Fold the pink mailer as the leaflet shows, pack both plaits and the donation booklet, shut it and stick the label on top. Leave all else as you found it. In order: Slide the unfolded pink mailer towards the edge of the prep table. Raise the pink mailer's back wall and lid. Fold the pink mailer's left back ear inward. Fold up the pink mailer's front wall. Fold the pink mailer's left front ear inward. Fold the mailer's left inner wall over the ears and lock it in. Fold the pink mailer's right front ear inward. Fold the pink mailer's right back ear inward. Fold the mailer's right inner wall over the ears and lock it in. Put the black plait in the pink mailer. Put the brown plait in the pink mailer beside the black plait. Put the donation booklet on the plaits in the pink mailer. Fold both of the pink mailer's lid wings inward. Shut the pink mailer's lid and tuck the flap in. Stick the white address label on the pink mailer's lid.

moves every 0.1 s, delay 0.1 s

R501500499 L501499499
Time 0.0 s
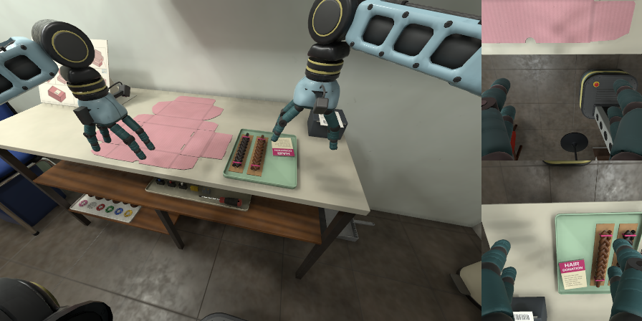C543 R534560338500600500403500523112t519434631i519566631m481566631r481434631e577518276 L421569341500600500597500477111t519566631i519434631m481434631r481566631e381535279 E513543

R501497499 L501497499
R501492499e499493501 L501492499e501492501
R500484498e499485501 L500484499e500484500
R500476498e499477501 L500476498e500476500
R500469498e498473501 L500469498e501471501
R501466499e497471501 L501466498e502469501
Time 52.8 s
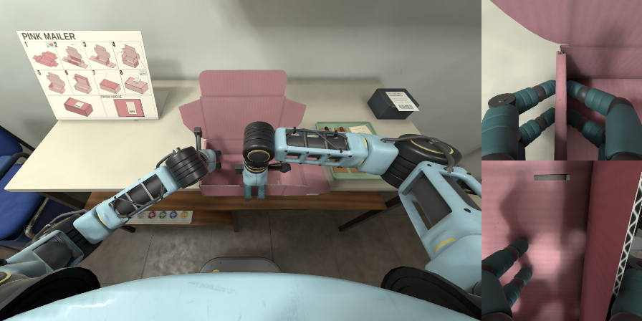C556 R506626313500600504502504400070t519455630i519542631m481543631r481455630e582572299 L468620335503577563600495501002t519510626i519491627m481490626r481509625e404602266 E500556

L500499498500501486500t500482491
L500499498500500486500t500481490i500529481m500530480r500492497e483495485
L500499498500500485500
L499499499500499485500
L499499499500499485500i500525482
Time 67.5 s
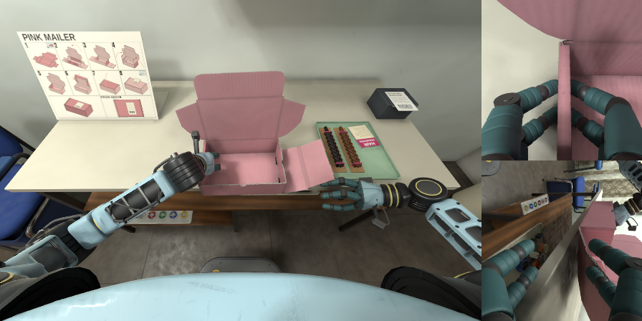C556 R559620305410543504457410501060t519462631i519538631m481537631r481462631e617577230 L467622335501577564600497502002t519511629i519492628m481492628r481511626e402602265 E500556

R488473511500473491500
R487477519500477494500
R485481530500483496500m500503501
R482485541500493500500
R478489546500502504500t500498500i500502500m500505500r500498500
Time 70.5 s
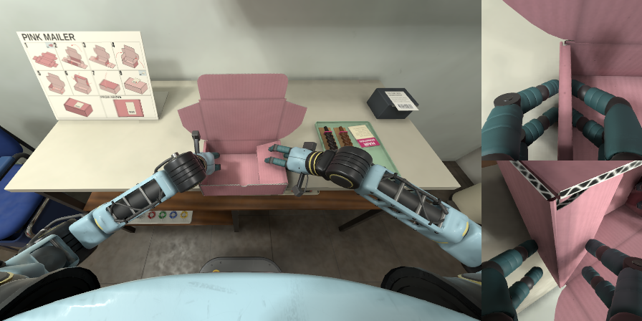C556 R525615331459569560413450498048t518467631i519532631m481530631r481471630e608590255 L467622335500577564600498503002t519511629i519492628m481492628r481511626e402602266 E500556

R496511500502502476500t500507499i500492499m500493499r500506499
R496510500501501475500t500507499i500491499m500493499r500507499
R496509500500500474500t500508499i500490499m500493499r500507499
R497509500499500473500t500508499i500490499m500492499r500508499
R497508500499500473500t500509499i500490498m500492498r500509498
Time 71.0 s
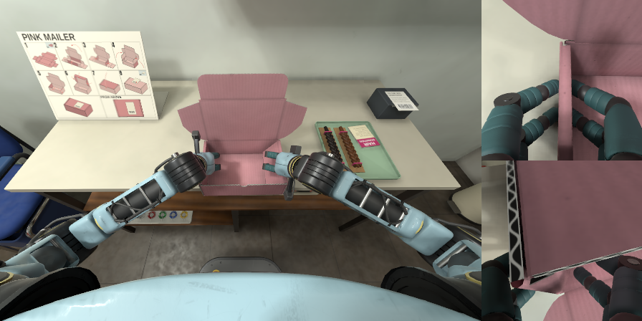C556 R525618331486576564402483499032t518475630i519523630m481520629r481479629e598596265 L467622335500577564600498503002t519511629i519492628m481492628r481511626e402602265 E500556

R497506500499500476500t500509499i500490498m500491498r500512497
R498505500499500481500t500509498i500490497m500492497r500513496
R500504500t501508498i500491498m500493498r500516495
R502504500499499499500t501508498i500489497m500494498r500518494
R504504500498499506500i500487496m500495498r500520492
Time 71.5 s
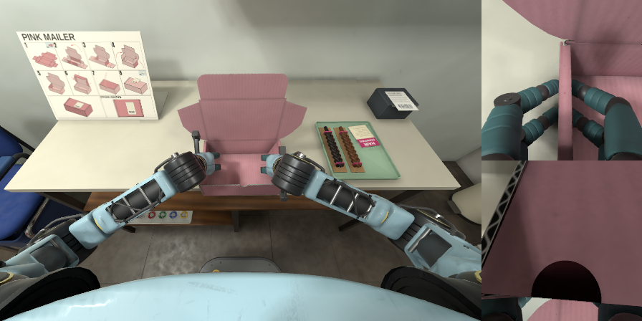C556 R526619331506577564400508500022t519481630i519519629m481510627r481480630e591598272 L467622335500577564600498503002t519511629i519492628m481492628r481511626e403602265 E500556

R505504500498499510500t500508498i500485496m500494498r500521492
R506505500499500511500t500509497i500483495m500492497
R506505500499500512500i500482494m500489495r500520492
R505505500499499512500t500509496i500480492m500486493r500519491
R506505500499499512500i500479492m500484492r500519491
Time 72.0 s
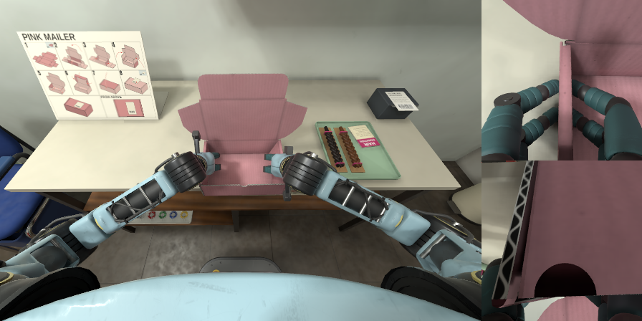C556 R527619331494577564400493499020t519483629i519519630m481513628r481485629e598596266 L467622335500576564600498503002t519511629i519492628m481492628r481511626e403602266 E500556

R506505500499500513500t500509497i500478491m500481491
R506504500498500513500t500509497i500477490m500479489r500518491
R507504500498500513500t500510496i500476489m500476487
R507504500498501513500t501511496i500475488m500474485r500517491
R507503500499501511500i500474488m500472484r500517492
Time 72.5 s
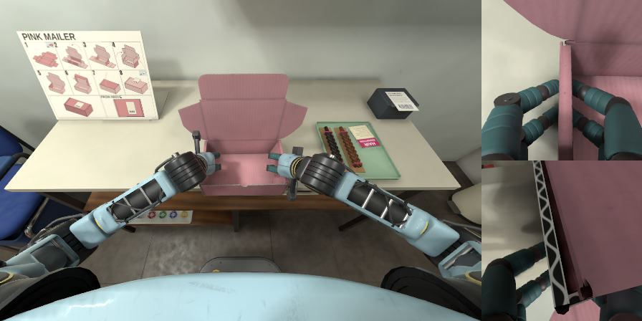C556 R528619331478574563404474498018t518484628i519518630m481517629r481490627e605592259 L468622335500577564600498503002t519511629i519492628m481492628r481511626e403602266 E500556

Rt501511496i500473487m500469482r500516492
R505503501499501504500t501512496i500473486m500467481r500516492
Rt501512496m500467480
Rt500513495i500478488m500467479r500516491
Rt500513495i500481489m500467478r500517490
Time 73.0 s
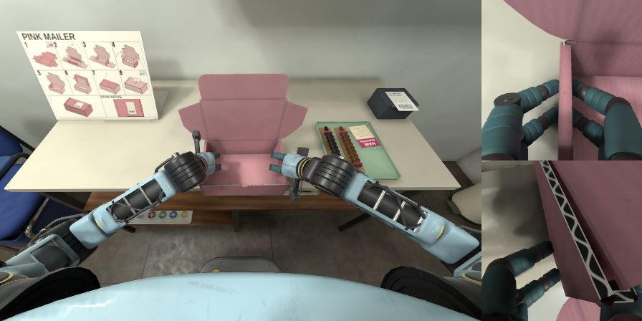C556 R528619331474573563405468497005t518486628i519507627m481514628r481494626e607591257 L468622335500577564600498503002t519511629i519492628m481492628r481511626e403602265 E500556

R503503500t500513495i500485492m500467478r500517490
Rt501514494i500484491m500466476r500517489
Ri500483490m500465475r500518489
Rt501515493i500482489m500464473r500519488
Rt501514495i500484491m500469480r500517490 L499507500t500481491i500525484m500525485r500486493
Rt500509497i500491495m500475485r500511494 L499504500t500485493i500520488m500519489r500492496
R503503502t500505499i500496498m500479488r500505497 L499501502t500488495i500516491m500516492r500496498
R503503511t500502500i500500499m500482491r500501499 L499500512t500490496i500513493m500513494r500499499
R503503522t501501501i500502501m500485493r500499501 L499500523t500491497i500511494m500510495r500500501
R502503531t501500501i500504502m500488495r500498501 L499501532t500491497i500509495m500508496r500501500
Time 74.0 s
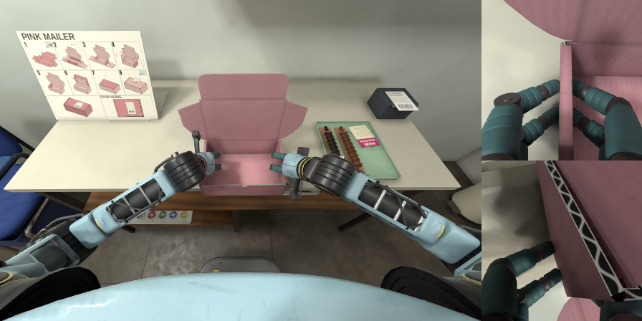C556 R529619332474573563405468497007t518486628i519509627m481515628r481493626e606591258 L467622336500577564600498502004t519513629i519492628m481492628r481513627e404602267 E500556

R502503534499502501500t501500501i500505502m500489496r500498501 L498501535t500492497i500508496m500507497r500501500
R502503535t500499500i500498498m500490496r500496501 L498501535501500499500i500507497m500506497r500501500e507495514
R502503535i500497498m500491496 L498501536t500492498i500506498m500505498r500501501e507494515
R502502535t500497501i500497499m500491497r500500499 L498501536t500493498i500505498r500501501e507494515
R502502533500501499500t500498501i500501500m500490496r500501499 L498501534r500503501e508495514
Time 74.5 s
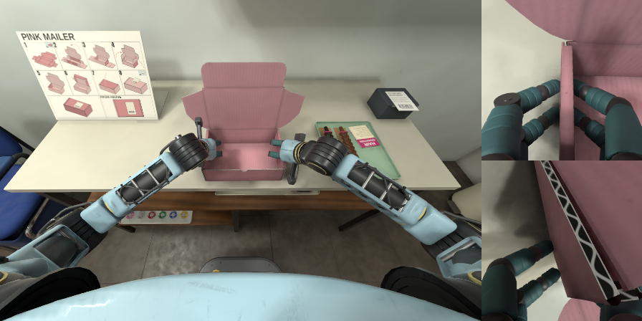C556 R529619346474573563405468499010t518484629i519510627m481515628r481489628e601593265 L467622350500577564600498502005t519513630i519492629m481492628r481515628e407600273 E500556

R501503523500501495500i500501500 L498501524
R499504512501501489500t500508498i500497499m500491498r500504499 L497501513
R498505503501501485500t500508498r500504500
R498505500501501484500i500496500m500492499
R497506499501501483500m500491498r500504500
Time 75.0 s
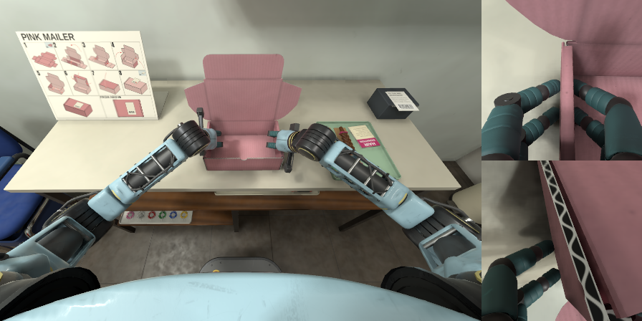C556 R528620353483575564402479499007t518486629i519509627m481514628r481492627e595594272 L467622357500576565600498502005t519513630i519492629m481492628r481517628e409599276 E500556

R496507499501501484500t500503499i500496499r500504499
R496510499500501486500i500495498r500505498 Lm500504499
R497512499500500489500
R498512499m500495498r500507497
Rt500501500
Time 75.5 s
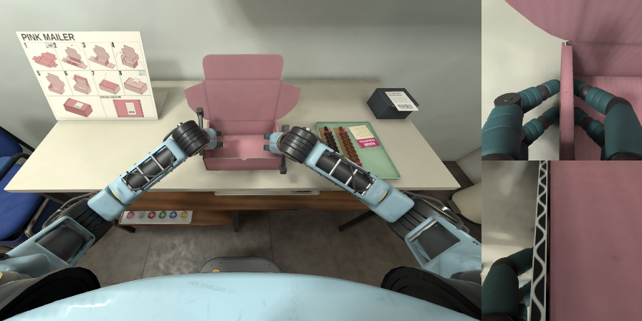C556 R528621353499574567400498500006t518488629i519509628m481511628r481489628e591595276 L467622357500576565600498502005t519513630i519492629m481491629r481518628e409599276 E500556

Rm500496499 Li500504498m500504498
Rt500502499i500497499r500506498 Lr500501500
hold
hold
R499505500i500496499
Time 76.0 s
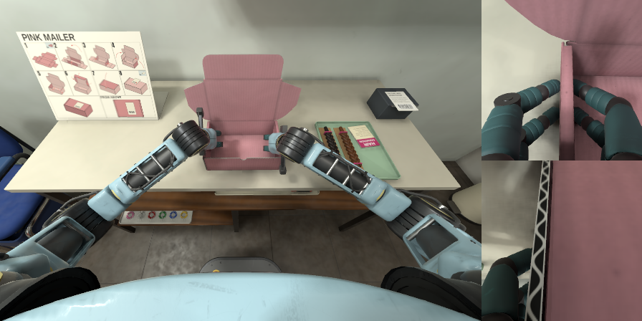C556 R528622353499575566400499499006t518488629i519510628m481510628r481489628e591595276 L467622357500576565600498502005t519513630i519492629m481491629r481518628e409599276 E500556

R499502500
hold
hold
R499502499
Rm500495498
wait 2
B500495500
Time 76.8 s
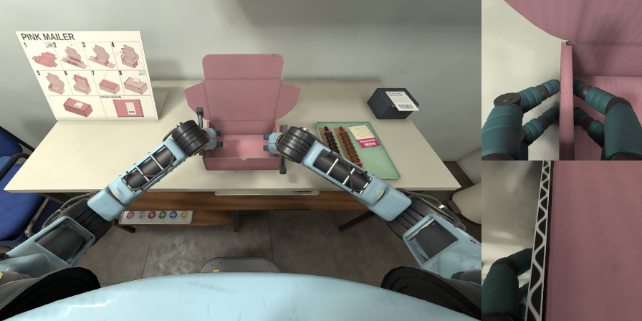C556 R528621353499575566400500499006t518488629i519510628m481511629r481489629e591595276 L467622357500576565600498502005t519513630i519492629m481491629r481518628e409599275 E500556

B499483501
Ri500495498 B498469501
L505501500 B497460501
B498462501
Rt500501500 B498474501
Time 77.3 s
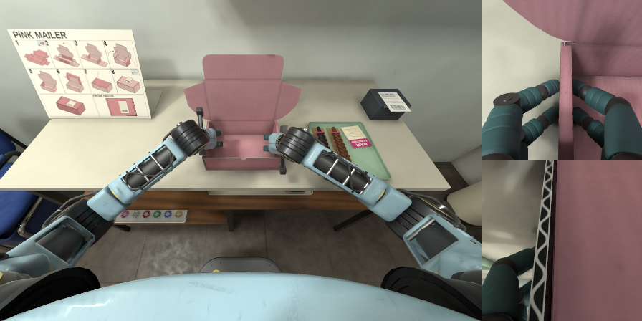C556 R528621353499575566400500500006t518488628i519511629m481511629r481489629e593595276 L467622357501576565600498502005t519513630i519491629m481491629r481518628e411599275 E500556

hold
hold
hold
hold
hold
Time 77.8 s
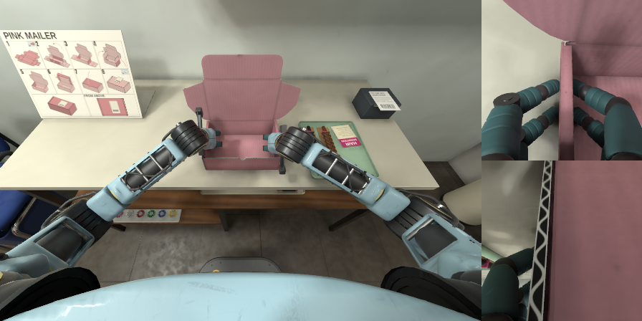C556 R528621353500575566400500500006t518488629i519510628m481511629r481489629e591595276 L467622357501576565600497502005t519513630i519491629m481491629r481518628e409599275 E500556

hold
hold
R500500500 L500500500500500500500
hold
hold
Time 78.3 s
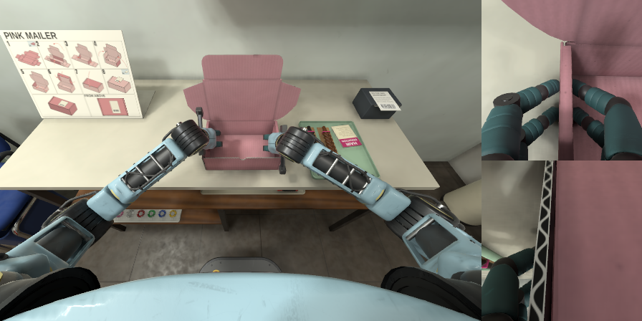C556 R527621353499575566400500499006t518488629i519511628m481511629r481489629e591595276 L467622357501577564600498501005t519513630i519491629m481491629r481518628e409599275 E500556

hold
R500499499 L500499499500500500500
hold
Ri500494497 Lm500506497
hold
R500500499
Rt500501500i500497499m500497499r500503499 Lt500496499i500503499m500503499
Rt500501500i500499500m500499500r500501500 Lt500499500i500501500m500501500
Rt500498500i500502500m500502500r500498500 Lt500502500i500498500m500498500r500502500
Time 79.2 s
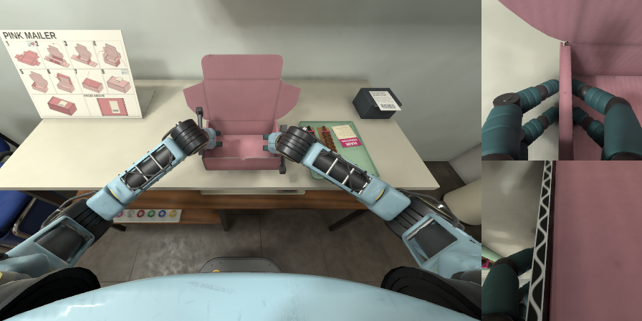C556 R527621353499575566400500499008t518488629i519511629m481512629r481488629e590595276 L467622357501577564600498501007t519513630i519490629m481490629r481519628e409599275 E500556

Rt500496500i500504500m500504500r500496500 Lt500504500i500496500m500496500r500504500
Rt500489501i500511501m500511501r500489501 Lt500511500i500487500m500488500r500510501
Rt500489501i500515501m500513501r500488501 Lt500513500i500486501m500487501r500508501
Rt500491502i500512502m500511502r500489502 Lt500509501m500489502r500504502
Rt500495501 Lt500503501m500493502r500500502
Rt500497501m500504501r500496501 Li500497501m500496501
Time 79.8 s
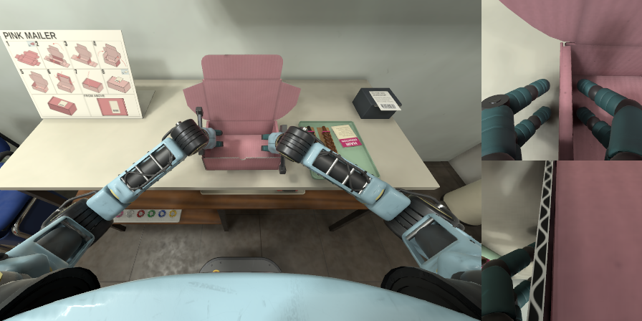C556 R527621353499575566400500499033t518476631i519525630m481524630r481476630e590595276 L467622357501577564600498501033t519526631i519477630m481477630r481527630e409599275 E500556

Li500498501
hold
hold
R500493497t500499500 L500493498501500500500
R499480494 L500479495502500501500
R499465490499500500500 L501464490501500502500
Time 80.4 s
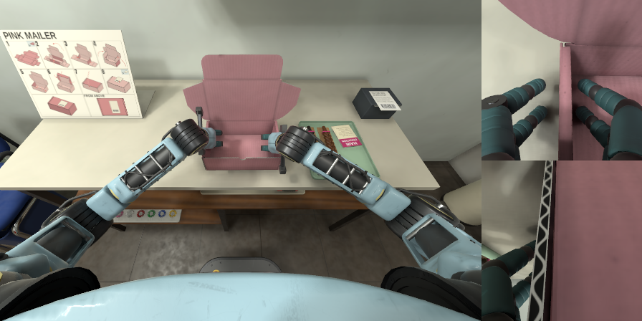C556 R527619352499575566400500499037t518473631i519527631m481527631r481474631e591594276 L467620357501576565600498501035t519526631i519474631m481474631r481526631e409599275 E500556

R498454487497501500500 L501453484499501502500
R501448485493500500500 L500447478495502502500e503487518
R506444485489500500500 L496442473492503502500e503483522
R518452487482500500500 L488447474488507505500e499479522
R536473491476500500500e512472514 L476459482486515509500e485472517
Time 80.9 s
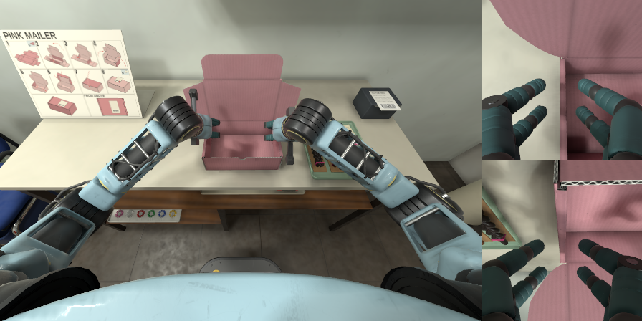C556 R529599347499582557400499500037t518473631i519527631m481527631r481473631e589589283 L466599348501580559600501498035t519526631i519474631m481474631r481526631e409594282 E500556

R552493496471500499500e528464505 L465472491485523512500e469463510
R563506499468500499500e536458499 L458481498485528513500e459456504
R566512500467500500500e534457496 L455485501484529513500e457452500
R564516500468500501500e528460497 L453486502484530513500e463452498
R555522500473501501500e520468497 L453487503485530513500e468453496
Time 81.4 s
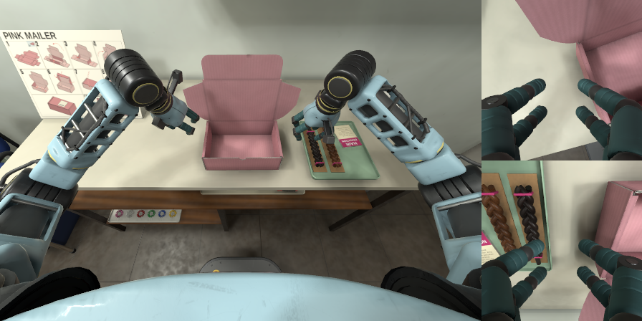C556 R555602345500599512400500499037t518473631i519527631m481527631r481473631e601573283 L448590346503593538588515456035t519526631i519474631m481474631r481526631e395577284 E500556

R539532500482501500500e511483497 L454487503485530513500e475457497
R522534499490501500500e505496497 L461489502488525511500e484468497
R509525499 L475492501492516507500
R503512499
L496499499
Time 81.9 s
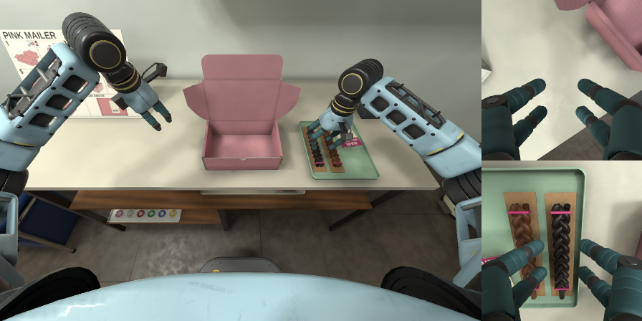C556 R563612345500600500400500500037t518473631i519527631m481527631r481473631e605569282 L436587347501597524571517432035t519525631i519474631m481474631r481526631e388565283 E500556

hold
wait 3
R500499498 L500499498
hold
hold
hold
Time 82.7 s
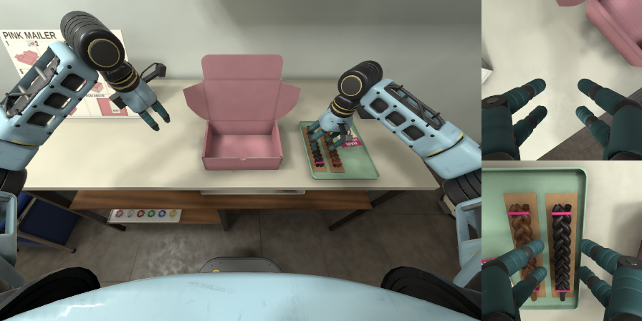C556 R563612345500600500400500500037t518473631i519527631m481527631r481473631e605570282 L436587347500597524571517432035t519525631i519474631m481474631r481526631e387565283 E500556

R499499499 L500499499
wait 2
R502506508
R504513516
R504519519
R503521516
